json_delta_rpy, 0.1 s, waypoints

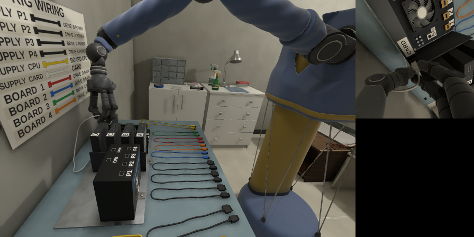R 185 -1147 944, 37 10 -92, 43 86 27, 0, tips 0 -10 175, 15 14 178, -15 2 175. Base. Camera 788 -901 1231, -91 9 -41, 7 100 7

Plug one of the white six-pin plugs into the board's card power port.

{"arm": {"position": {"x": 0.2, "y": 0.4, "z": -4.0}, "rotation": {"roll": 0.1, "pitch": 0.1, "yaw": 0.2}, "thumb": {"thumb_x": 0.0, "thumb_y": 12.2, "thumb_z": -5.6}, "index": {"index_x": 0.0, "index_y": -15.1, "index_z": -6.1}, "middle": {"middle_x": 0.0, "middle_y": -4.2, "middle_z": -1.9}}}
